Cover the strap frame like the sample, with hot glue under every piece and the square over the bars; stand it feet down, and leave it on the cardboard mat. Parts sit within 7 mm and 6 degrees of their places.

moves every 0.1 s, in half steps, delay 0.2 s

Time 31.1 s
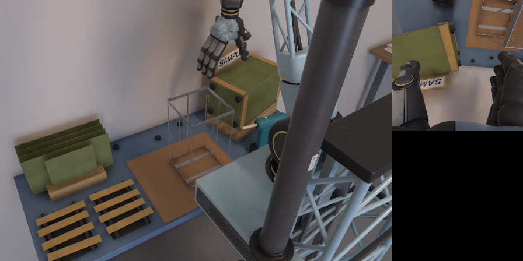C541 R530662533500600500418500443152t500408676i530590678m500590678r470590678e541520444

hold
B498500496
B492500485
B484500469
R506498499 B476501455
B471501444
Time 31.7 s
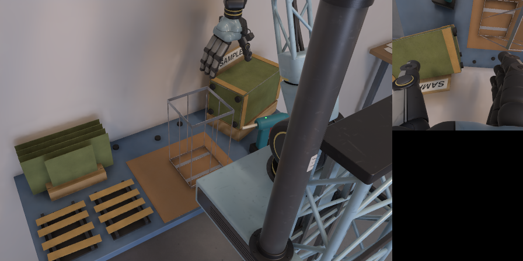C541 R538662533500600500415500447152t500408676i530590678m500590678r470590678e546520443

B467502437
B465502433
R502500499 B465502435
B468502440
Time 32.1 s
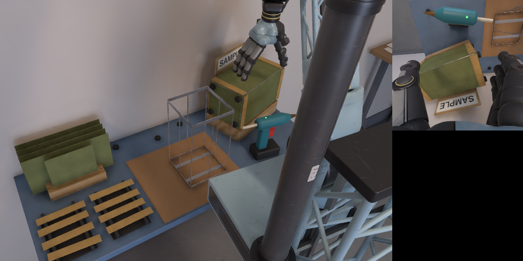C541 R568662527500600500408500461152t500408676i530590678m500590678r470590678e558520438

B472502448
R498500501 B478501460
B486501474
R496500502 B493500488
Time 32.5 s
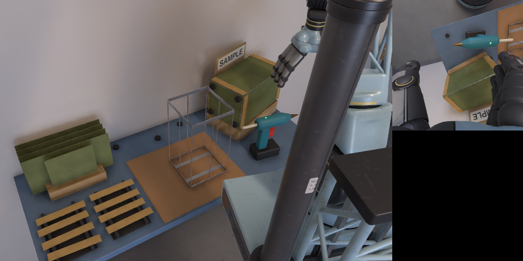C541 R599662514500600500403500477152t500408676i530590678m500590678r470590678e575520428

R495502502 B490500497
B478500500
B463500500
B452500501
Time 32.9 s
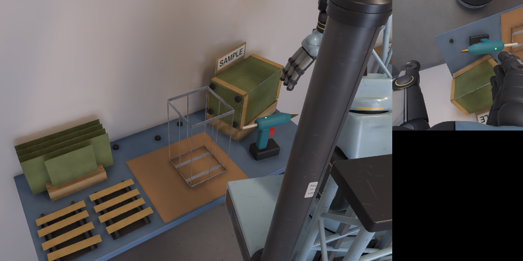C541 R604663510500600500402500481152t500408676i530590678m500590678r470590678e579520423

R502498499 B448500500
B452500500
B462500500
B477500500
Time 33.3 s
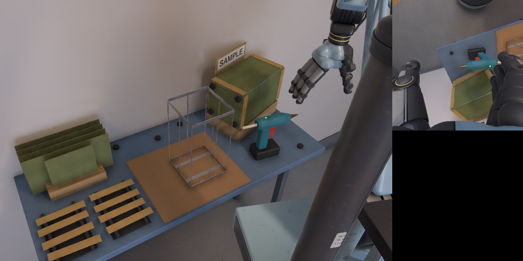C541 R609662486500600500402500481152t500408676i530590678m500590678r470590678e583520400

hold
hold
hold
hold
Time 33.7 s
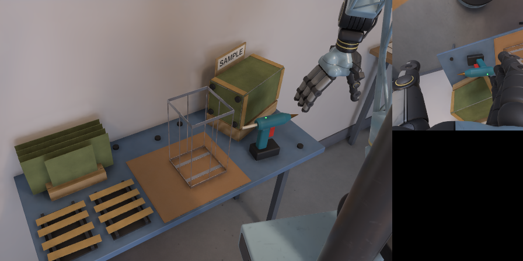C541 R609662481500600500402500481152t500408676i530590678m500590678r470590678e585520394

hold
hold
hold
Rt500496498i500504498m500504498r500504498
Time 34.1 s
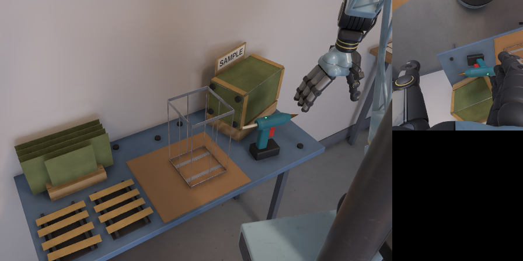C541 R610662481500600500402500481152t500408676i530590678m500590678r470590678e585520394

Rt500487492i500513493m500513493r500513493
Rt500478485i500521487m500521487r500521487
Rt500475481i500524484m500524484r500524484
hold
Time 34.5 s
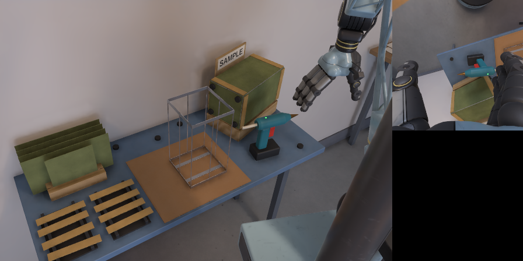C541 R610662481500600500402500481152t500398670i530601672m500601672r470601672e585520394

Rt500490491
Ri500504497m500504497r500504497
hold
R499496498t500502502i500499500m500499500r500499500
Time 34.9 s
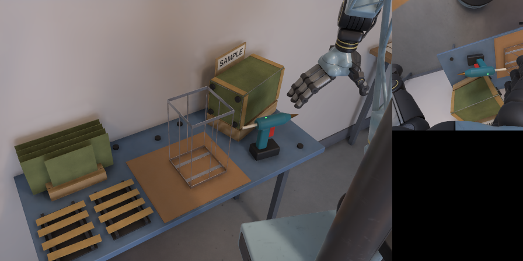C541 R610662481500600500402500481152t500381657i530617661m500617661r470617661e585520394

R487476486507508506500t500506506i500494503m500494503r500494503
R471452469515516513500t500509508i500491505m500491505r500491505
R450434452517520514500t500511509i500490507m500490507r500490507
R431428445513522514500t500507506i500489508m500489508r500489508
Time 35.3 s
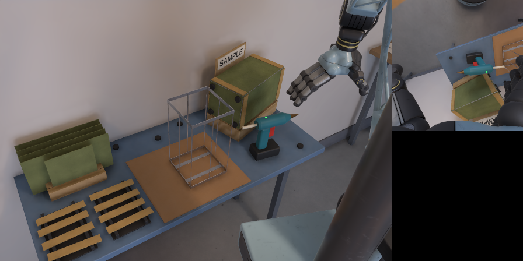C541 R608659480497600504401498485152t500383659i530614662m500615662r470615662e585519391

R414432447508526512500t500506505i500495504m500495504r500495504
R404438449504530509500t500505503i500495503m500495503r500495503
R395448453501532508500t500507504
R389456463500532509500t500503501
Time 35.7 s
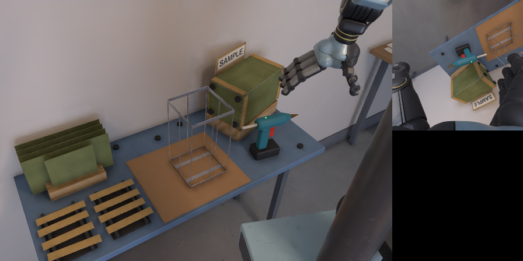C541 R592644468490598514401489503152t500392666i530605669m500605669r470605669e589511366

R384468476497534508500
R381478488496536506500t500499500
R376492501495538504500
R374504513493540503500
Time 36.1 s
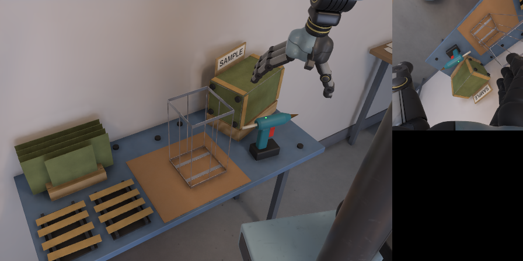C541 R564635461490598517406485531152t500396668i530603670m500603670r470603670e591509351

R378516527491540504500
R381526538490540502500
R385534547491538500500
R390540554491538500500
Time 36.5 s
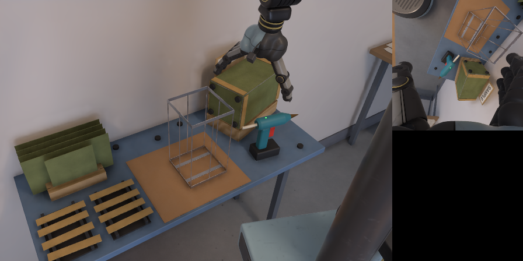C541 R538638466494599514420487559152t500395668i530603670m500603670r470603670e581511364

R401542558489536500500
R413542559488534499500e414544587
R429542552488528499500
R446540540488522499500
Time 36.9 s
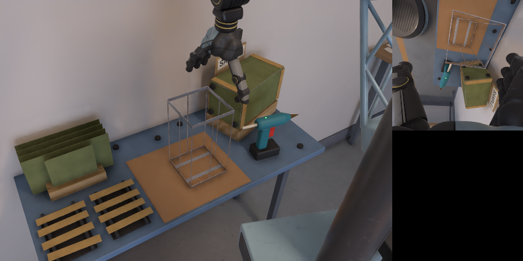C541 R518645476498600507437493577152t500395668i530603670m500603670r470603670e568517379

R473526523493512499500
R493510508
hold
hold
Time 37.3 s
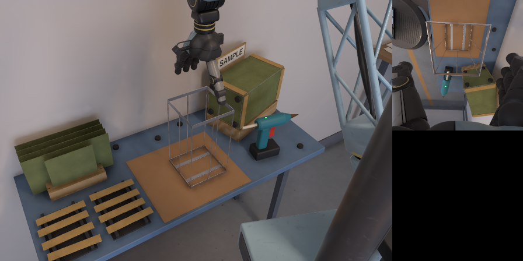C541 R508652483500600500448500585152t500395668i530603670m500603670r470603670e554525393

R503500501500500500500
hold
R499514498t500501501i500499501m500499501r500499501
R496554495500498500500t500504502i500501500m500501500r500501500
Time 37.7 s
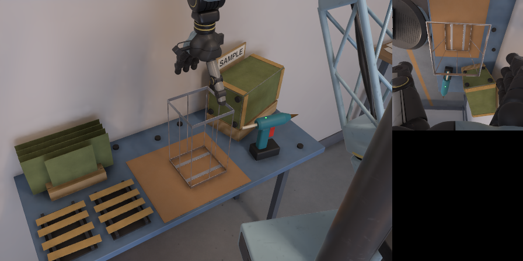C541 R508652483500600500448500585152t500395668i530603670m500603670r470603670e554525393

R493582494t500503502
R495578498i500498502m500498502r500498502
R499556498t500505503i500497501m500497501r500497501
R502538499t500501501i500498501m500498501r500498501
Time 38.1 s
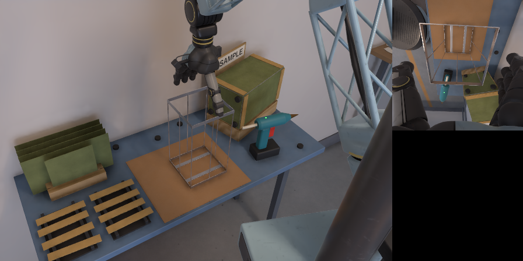C541 R507665482500600500447501585152t500398670i530603670m500603670r470603670e552528397

R500522500t500504502i500496502m500496502r500496502
R500510500t500505503i500497502m500497502r500497502
Rt500506504i500497503m500497503r500497503
Rt500504502i500497502m500497502r500497502
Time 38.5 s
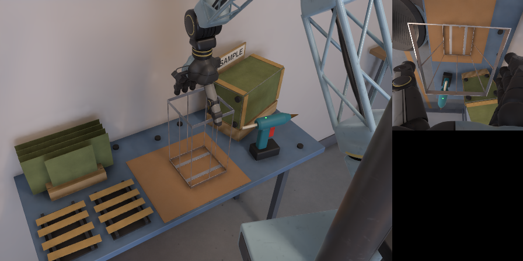C541 R507672482500600500447500585152t500401672i530599673m500599673r470599673e549531401

Rt500505503i500496503m500496503r500496503
Rt500505501i500494503m500494503r500494503
Rt500503501i500495503m500495503r500495503
Rt500500499i500494502m500494502r500494502
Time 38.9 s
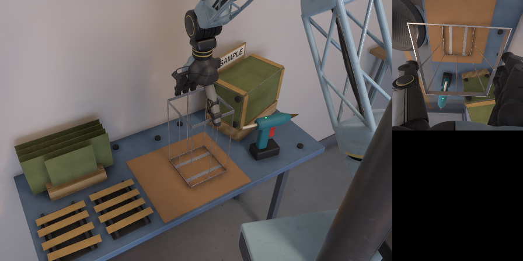C541 R507672482500600500447500585152t500407676i530595676m500595676r470595676e549531401

Rt500495497i500495501m500495501r500495501
Rt500495498i500498500m500499500r500499500
Rt500509504i500498502m500498502r500497502
Rt500521508i500491504m500491504r500491504
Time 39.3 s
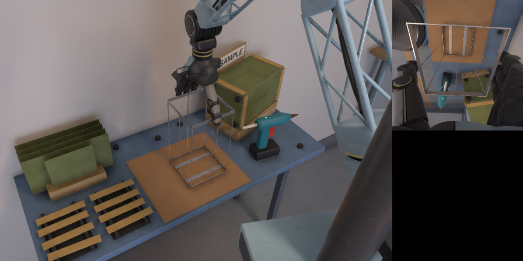C541 R507672482500600500447500585152t500404674i530589678m500589678r470590678e549531401

Rt500530509i500485505m500485505r500485505
Rt500526508r500485505
Rt500530509i500482505m500482505r500481505
hold
